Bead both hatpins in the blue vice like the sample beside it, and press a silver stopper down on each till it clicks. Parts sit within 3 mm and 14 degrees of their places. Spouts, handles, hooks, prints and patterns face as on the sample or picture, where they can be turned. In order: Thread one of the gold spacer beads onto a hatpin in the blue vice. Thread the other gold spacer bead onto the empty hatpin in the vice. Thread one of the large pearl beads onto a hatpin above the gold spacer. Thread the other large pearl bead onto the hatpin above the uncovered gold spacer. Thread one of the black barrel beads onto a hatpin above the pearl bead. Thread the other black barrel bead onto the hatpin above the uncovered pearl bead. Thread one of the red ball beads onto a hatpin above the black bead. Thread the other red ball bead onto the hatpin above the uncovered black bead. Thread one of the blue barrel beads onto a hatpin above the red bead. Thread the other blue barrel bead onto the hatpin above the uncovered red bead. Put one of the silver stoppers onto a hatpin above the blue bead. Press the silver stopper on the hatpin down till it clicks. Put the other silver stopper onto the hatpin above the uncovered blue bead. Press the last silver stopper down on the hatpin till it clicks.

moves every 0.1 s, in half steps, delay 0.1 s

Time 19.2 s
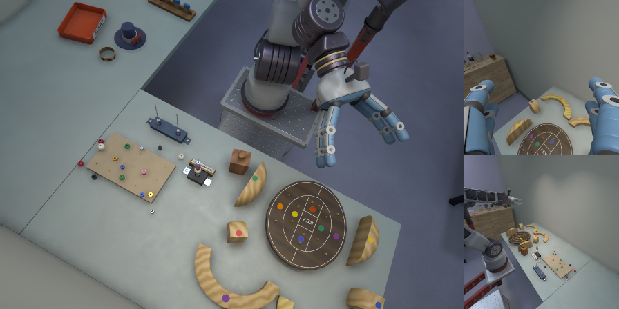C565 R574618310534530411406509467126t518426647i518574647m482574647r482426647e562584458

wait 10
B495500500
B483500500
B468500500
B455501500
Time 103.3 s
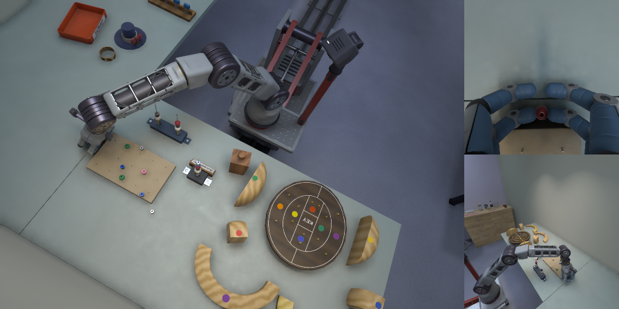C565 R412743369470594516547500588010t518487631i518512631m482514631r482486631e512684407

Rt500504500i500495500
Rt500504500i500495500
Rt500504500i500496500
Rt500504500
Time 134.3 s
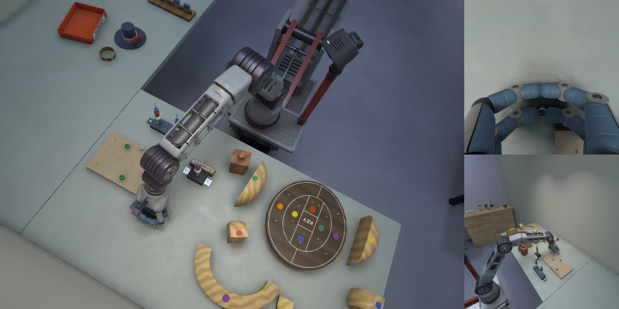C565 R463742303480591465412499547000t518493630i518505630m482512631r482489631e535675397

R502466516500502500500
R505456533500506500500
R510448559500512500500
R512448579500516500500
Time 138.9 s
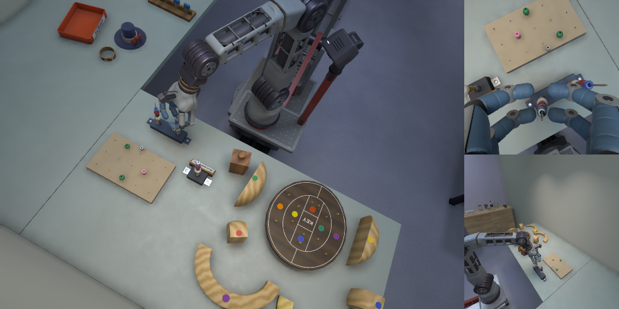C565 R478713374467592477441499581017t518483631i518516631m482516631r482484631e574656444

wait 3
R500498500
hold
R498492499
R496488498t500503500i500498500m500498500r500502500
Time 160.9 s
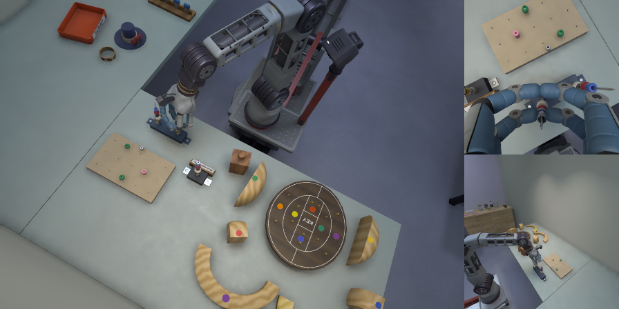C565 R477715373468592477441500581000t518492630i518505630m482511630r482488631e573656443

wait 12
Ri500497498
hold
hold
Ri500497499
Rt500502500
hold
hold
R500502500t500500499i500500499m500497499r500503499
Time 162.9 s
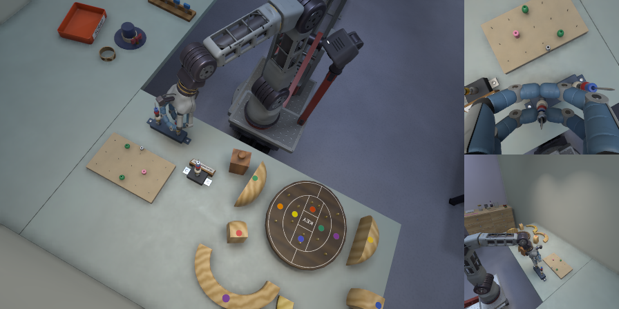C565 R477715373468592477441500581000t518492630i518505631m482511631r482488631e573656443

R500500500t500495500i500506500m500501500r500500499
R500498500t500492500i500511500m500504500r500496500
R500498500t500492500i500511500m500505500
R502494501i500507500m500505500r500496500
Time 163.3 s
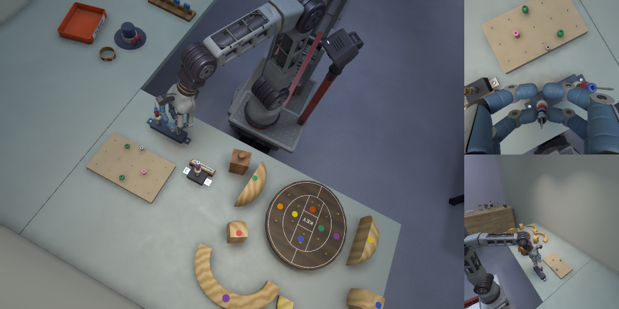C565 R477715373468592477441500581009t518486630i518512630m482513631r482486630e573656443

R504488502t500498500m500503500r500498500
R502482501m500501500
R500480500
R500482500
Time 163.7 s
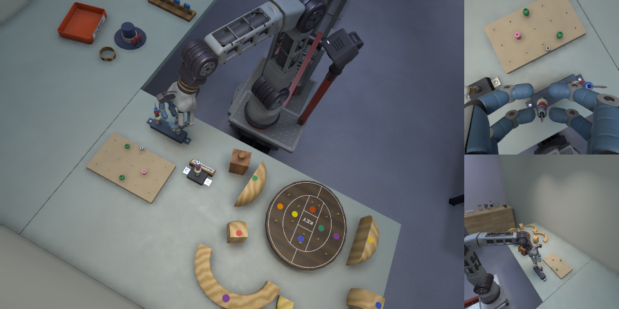C565 R477712373468592477441499581017t518483630i518516630m482517631r482483630e574656444

R500484500
R500488500
hold
hold
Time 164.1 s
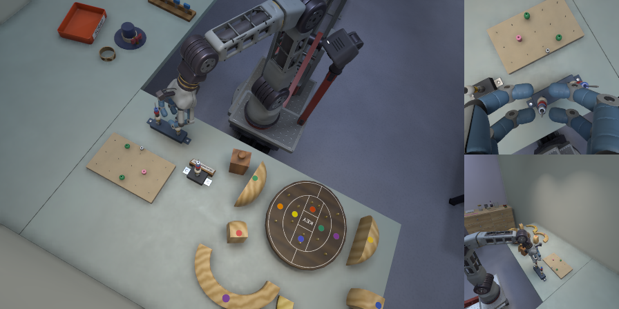C565 R477709373468592477441500581017t518483630i518517630m482517631r482483630e573656444

Rt500501500m500499500r500501500
Rt500505500i500496500m500496500r500504500
Ri500495500m500495500r500505500
Rt500504500m500495500r500505500
Rt500503500i500495500m500495500r500505500
Rt500503500i500495500m500495500r500505500
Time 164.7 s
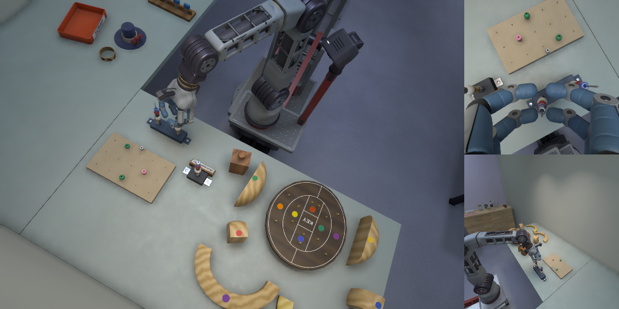C565 R477709373468592477441500581009t518488630i518513630m482513631r482488631e573656444

Rt500503500i500495500m500495500r500505500
Rt500504500i500495500m500495500r500505500
Rt500504500i500496500m500499500r500501500
R500504500t500504500i500497500
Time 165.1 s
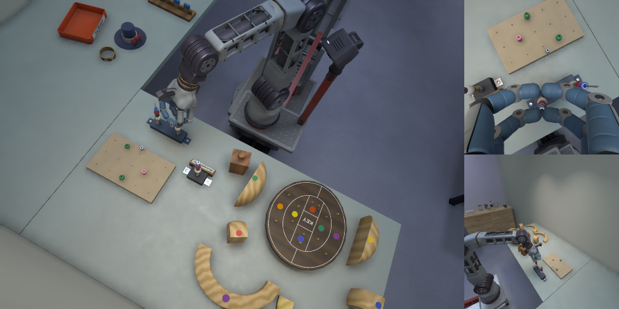C565 R477709373468592477441500581000t518492631i518507631m482508631r482493631e573656444

R500510500t500500499i500498499m500497498r500503498
R500512500t500500499i500497498m500495498r500505498
R498514499m500495498
R498516499t500501499i500497498
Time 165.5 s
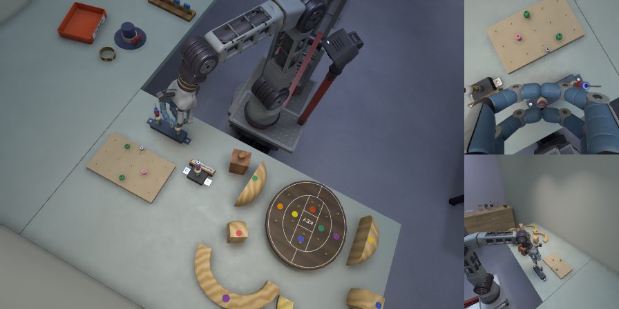C565 R477711373468592477441500581000t518492631i518506631m482507630r482493630e574656444

R496520498m500496499r500504499
R496522498
hold
hold
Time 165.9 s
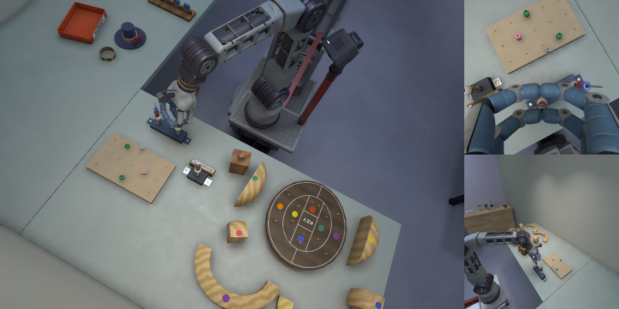C565 R477711373468592477441500581000t518492630i518505630m482507629r482493629e573656444

hold
R497524497
R495528496
R495532496r500504501
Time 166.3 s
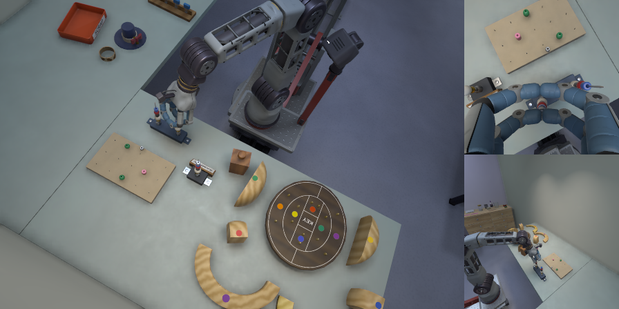C565 R477712373468592477441500581000t518492630i518505630m482507628r482493628e573656443

R493536495
R493540495m500496502
R493542495
R493544495
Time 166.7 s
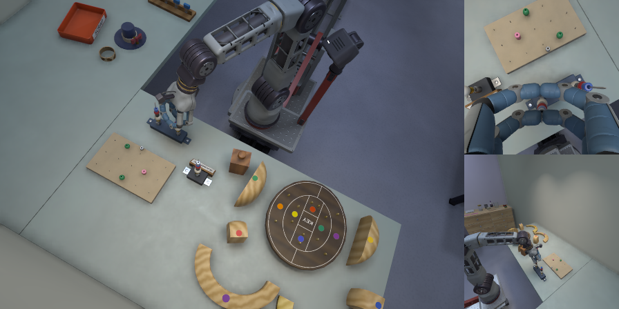C565 R477713373468592477441500581000t518492630i518505630m482508625r482492625e573656443

R492546494
hold
R493544495
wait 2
R495530496
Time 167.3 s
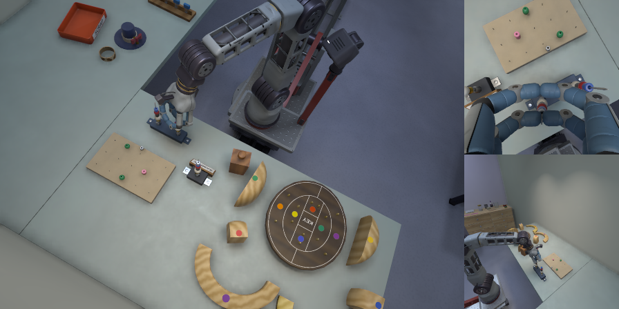C565 R477713373469592478441500581000t518492630i518505630m482508624r482492624e572656443

R498516499
R500502500t500499499i500501499m500499505r500501505
R500494500t500494500i500507500m500505504r500495504
R500492500t500492501i500510501m500509503r500491503
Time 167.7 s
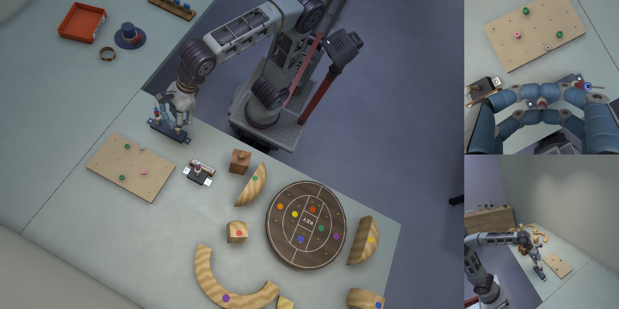C565 R477712373469592478441500581000t518491630i518506630m482507628r482493628e573656443

R500494500t500493501i500510501m500509502r500491502
hold
Ri500503500
hold
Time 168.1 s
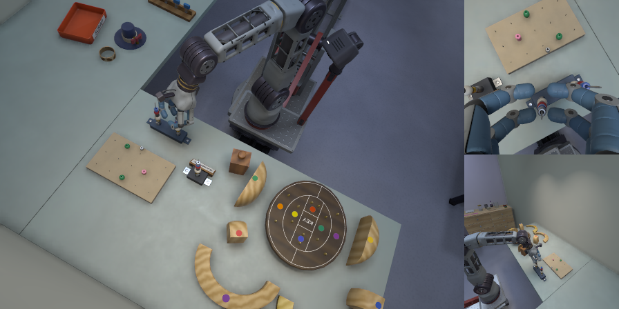C565 R477711373468592477441500581016t518484631i518516631m482516631r482484631e573656443

hold
R500502500
R500506500
R498508499
R498506499
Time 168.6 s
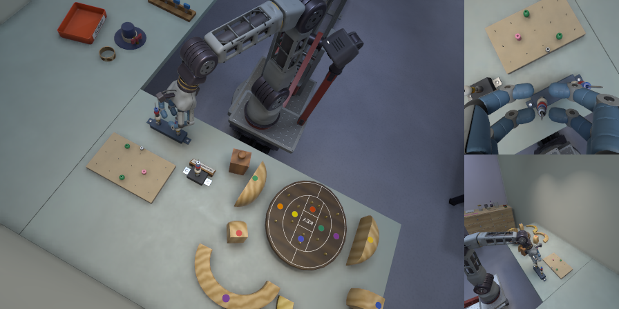C565 R477712373468592477441500581017t518483631i518517631m482517631r482483631e573656444

R500504500
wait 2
Rt500503500i500498500m500498500r500502500
Rt500506500i500495500m500495500r500505500
Ri500495500m500495500r500505500
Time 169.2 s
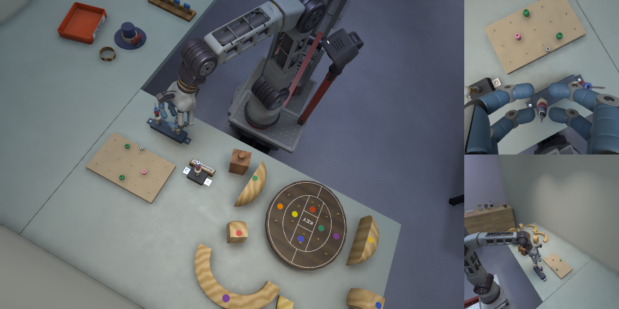C565 R477712373468592477441500581016t518484631i518516631m482517631r482483631e573656444

Rt500504500i500495500m500495500r500505500
Rt500503500i500495500m500495500r500505500
Rt500503500i500495500m500495500r500505500
Rt500504500i500495500m500500499r500500499
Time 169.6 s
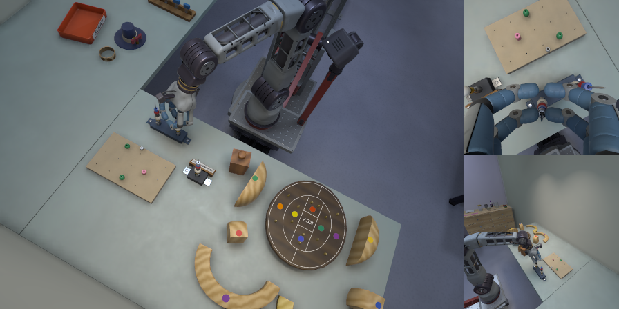C565 R477712373468592477441500581005t518490631i518511631m482512631r482488631e573656444

Rt500504500i500495500m500500499r500500499
Rt500499500i500499500m500498499r500502499
R500498500t500499498i500498498m500495498r500504498
R500494500
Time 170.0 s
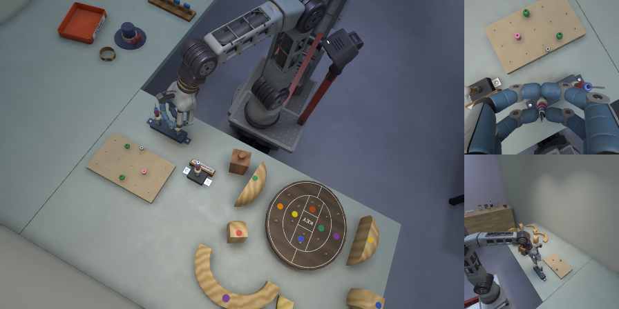C565 R477712373468592477441500581000t518492631i518507631m482511631r482488631e573656444

R500492500t500501499
R500490500m500496498
R500488500
R500490500r500503499
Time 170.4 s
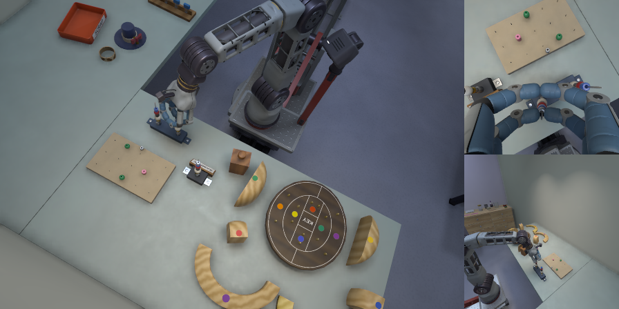C565 R477710373468592477441500581000t518492630i518506630m482509630r482491630e573656444

R500496500
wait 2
Rt500500499i500500499m500499500
Rt500496500i500504500m500503500r500497500
Rt500493501i500509501m500507501r500493501
Rt500492501i500510501m500508501r500492501
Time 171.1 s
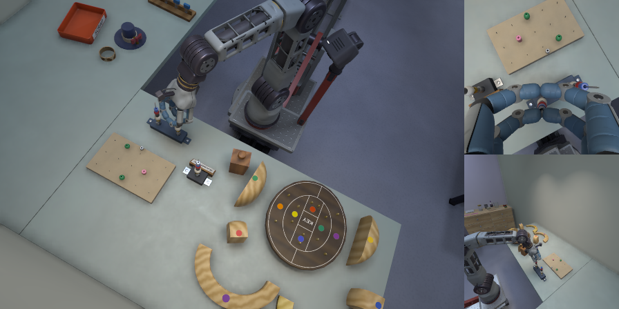C565 R477709373468592477441500581000t518491630i518507630m482509630r482491630e573656444

hold
Rm500503500
hold
hold
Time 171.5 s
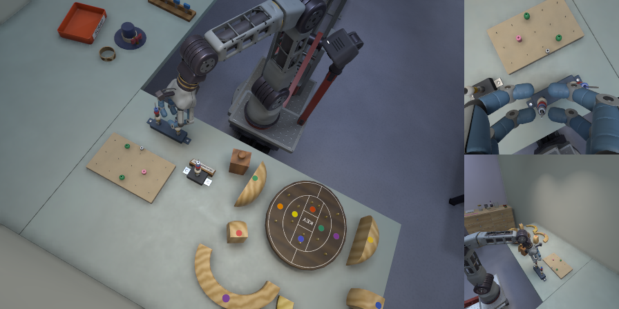C565 R477709373468592477441500581017t518483631i518517631m482516631r482483631e573656444

hold
R500498500
hold
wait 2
R494488498
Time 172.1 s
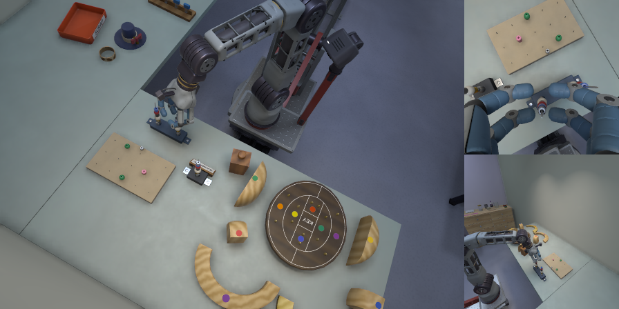C565 R477709373468592477441500581018t518483631i518517631m482516631r482483631e573656443

R484478491
R459486478499502502500
R436502466
R426524459497502503500
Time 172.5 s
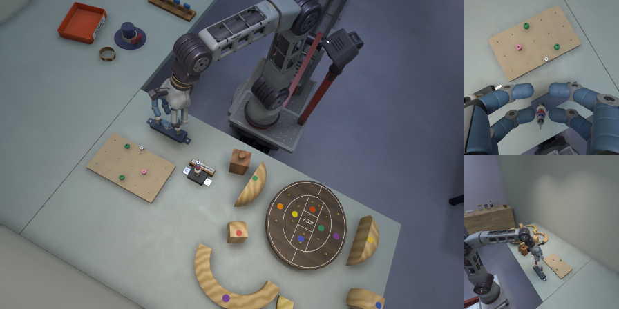C565 R471706370467591477442499581018t518483631i518517631m482516631r482483631e569656441

R424542459
R428554460498502504500
R433564464498502504500
R447570471
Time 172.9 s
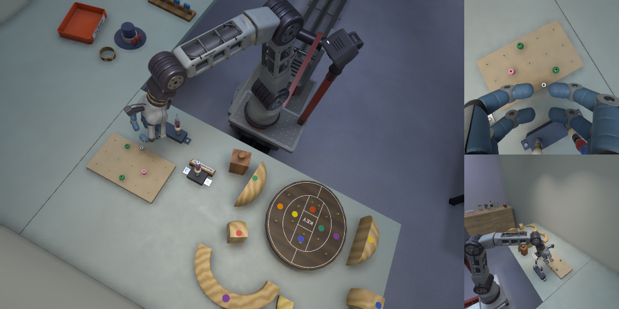C565 R455716361465591476443499582018t518483631i518517631m482516631r482483631e555658431

R463574480499502502500
R481560489
R493540497499500502500
R500520500
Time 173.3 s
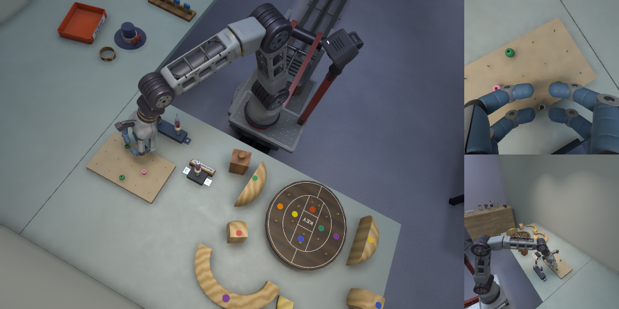C565 R448730357464590476443499582018t518483631i518517631m482516631r482483631e547661425

hold
hold
hold
R500510500
R500522500
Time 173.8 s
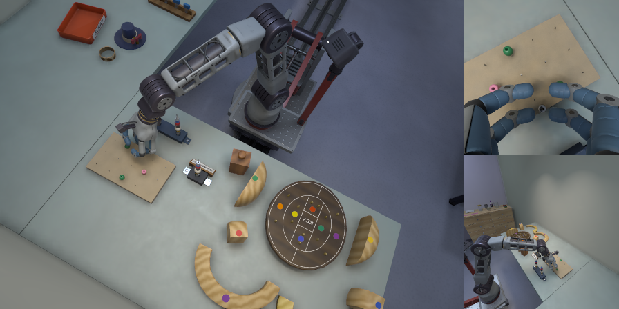C565 R448731357464590476443499582018t518483631i518517631m482516631r482483631e547661425

R500524500
R502520501
R502520501
R500518500
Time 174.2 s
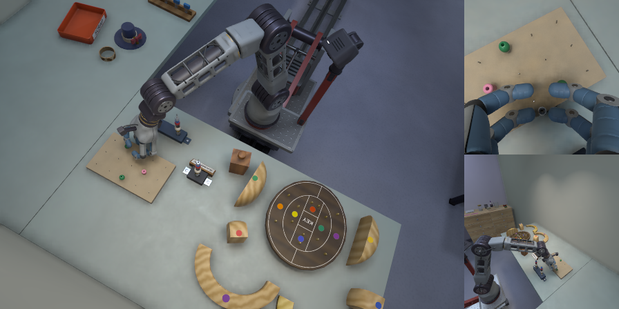C565 R448736357464590476443499582018t518483631i518517631m482516631r482483631e547661425

hold
hold
Rt500503500i500498500m500498500r500502500
Rt500507500i500495500m500495500r500506500
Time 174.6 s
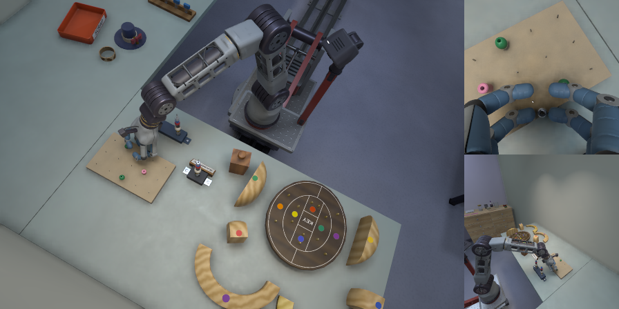C565 R448738357464590476443499582017t518483631i518517631m482516631r482483631e546661425

Rt500506500m500495500
Rt500504500i500495500m500495500r500506500
Rt500503500i500495500m500499500r500501500
R500502500t500503500i500495500r500500499
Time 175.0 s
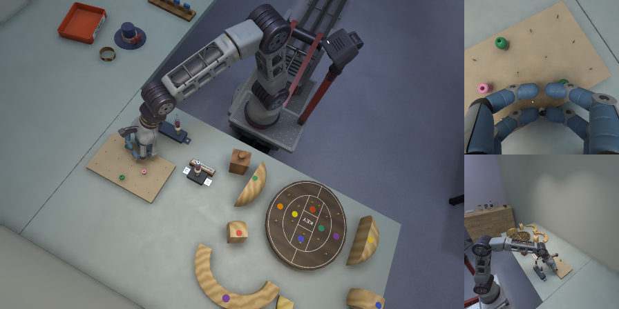C565 R448738357464590476443499582006t518490631i518511631m482512631r482488632e546661425

Rt500503500i500495500m500500499r500500499
Rt500504500i500495500
Rt500499499i500499499m500499499r500501499
Rt500501498i500497497m500495498r500505497
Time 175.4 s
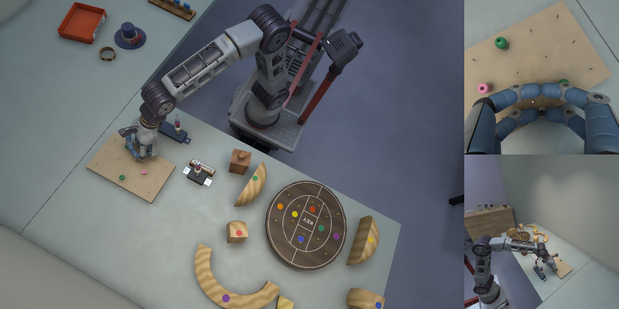C565 R448738357464590476443499582000t518493631i518507631m482513631r482487631e546661425

Rt500500498i500498497m500496498r500504498
Rt500502499i500497498m500495498r500505498
Rt500501500i500498500m500497499r500503499
R500498500
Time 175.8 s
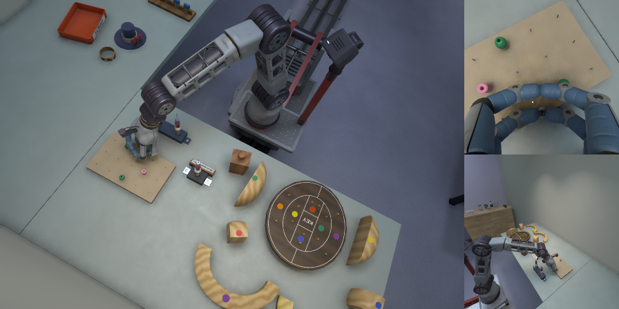C565 R448738357464590476443499582000t518493630i518506629m482512630r482488630e546661425

R500490500
R499480502
R502462510500502500500
R505446519
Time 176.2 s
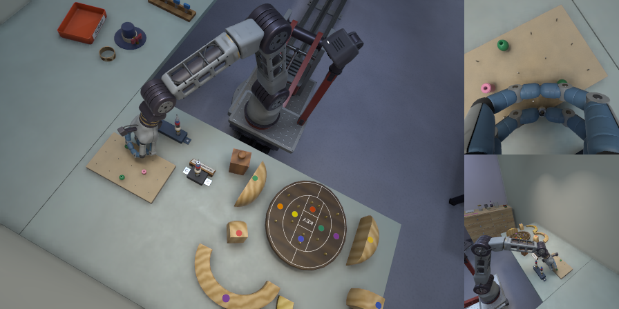C565 R448736358464590476443499582000t518492630i518506630m482512631r482488630e547661425

R509430534501506498500
R514422549502508496500
R517414557502508496500
R516416559501508498500
